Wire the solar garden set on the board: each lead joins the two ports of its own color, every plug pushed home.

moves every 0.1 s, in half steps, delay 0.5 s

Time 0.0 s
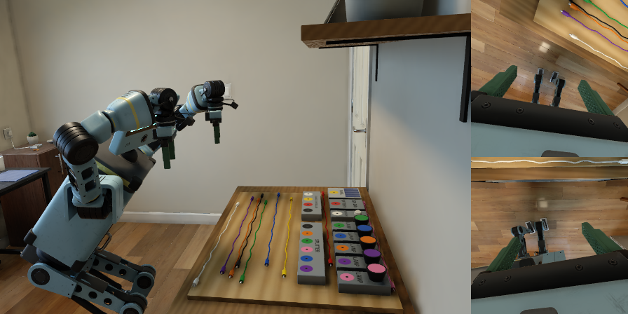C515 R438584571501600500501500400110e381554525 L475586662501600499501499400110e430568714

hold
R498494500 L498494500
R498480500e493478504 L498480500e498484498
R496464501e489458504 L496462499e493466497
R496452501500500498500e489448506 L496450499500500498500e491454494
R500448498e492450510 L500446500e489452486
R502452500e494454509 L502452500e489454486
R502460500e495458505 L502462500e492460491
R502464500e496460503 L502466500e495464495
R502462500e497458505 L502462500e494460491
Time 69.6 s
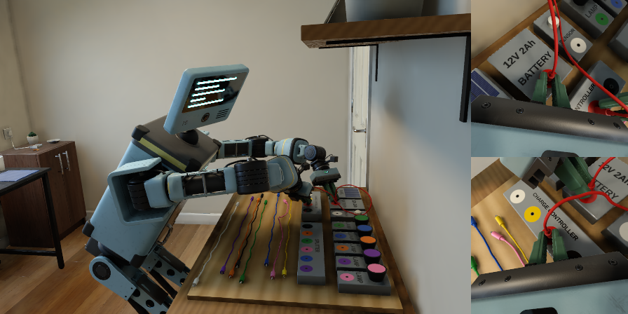C515 R563643615546572552575499434012e505585519 L590644614522574436406500467011e521605702

hold
hold
R498500500
R495510497e499502494
R495516497e499502496
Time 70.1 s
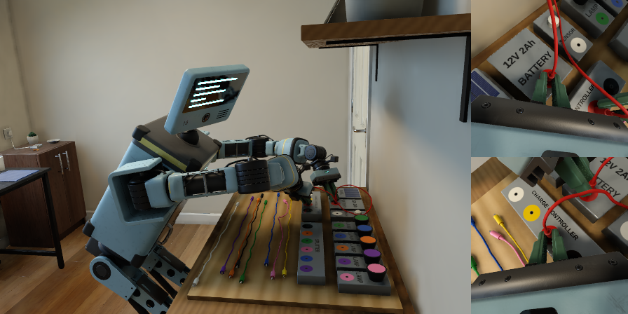C515 R563643615544575550575500434011e506585520 L590644614522574437406500467011e521605702

R495520497
hold
hold
R496514499
R498508500
R498502500
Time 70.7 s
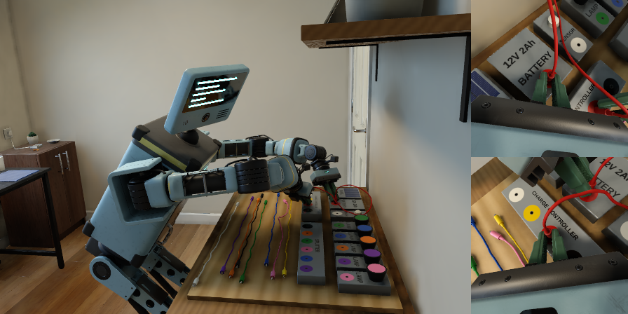C515 R563643615545573551576500434011e506584520 L590644614522574437406500467011e522605702

R498500500
R498498500
hold
hold
R498498500500500500510 L500496500500500500510
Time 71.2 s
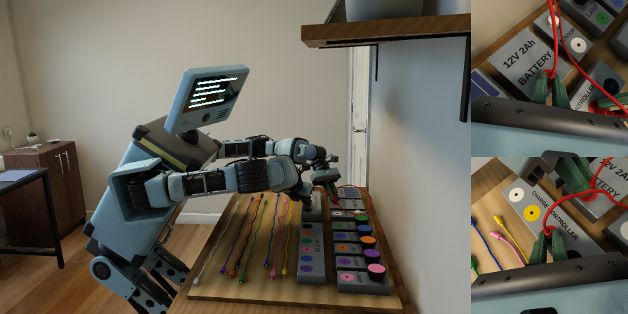C515 R563643615544574551576500434011e506584520 L590644614522574437406500467011e522605702

R498498500500500500508 L500496500500500498508
L498498500
hold
R499496496 L498502502
R492488489 L497496507
R484474479498500500500 L494486511500500502500
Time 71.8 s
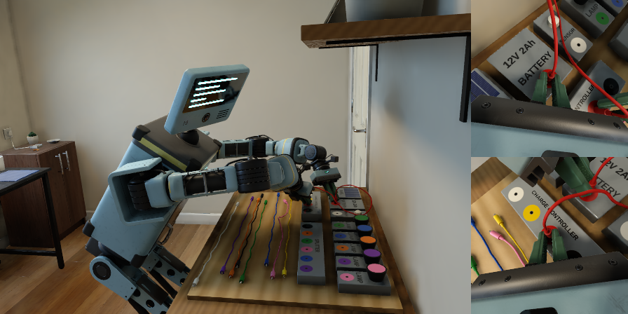C515 R563643615544574550575500434019e506584520 L590643613522574437406500467020e522605702

R477462466493496504500 L489478518505502503500
R472454451485494507500 L486472523511502502500
R465452440477492509500e477448468 L480470524515502503500e498466509
R464454434471490510500e476448474 L474470522520502506500
R465456427468488513500e475450476 L469468518524504505500
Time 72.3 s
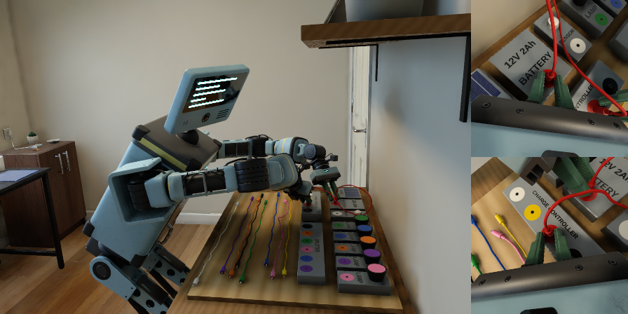C515 R562642614544574550575500434019e505583519 L590643614522574437406500467019e521605703

R464462422466488515500 L468470515524504505500
R463468418464486515500 L466472513524504507500
R461478416464486515500 L464474511526504507500
R460484412464488513500e476468480 L463474509526504507500
R460490410464488513500e476470480 L461476510524504507500
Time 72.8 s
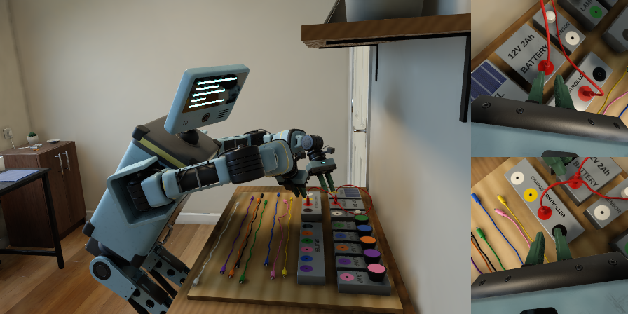C515 R554630600537584540579494439019e500572510 L585635620519581445405501469019e520598705

R461496408464488513500 L455482509524504507500
R462500410464488515500e487502474 L453488509524504507500
R461502408464488515500e489506476 L453494509526504507500
R461506408464488513500e485500475 L453502511526504507500
R460508410464486513500e482490479 L453506511524504505500
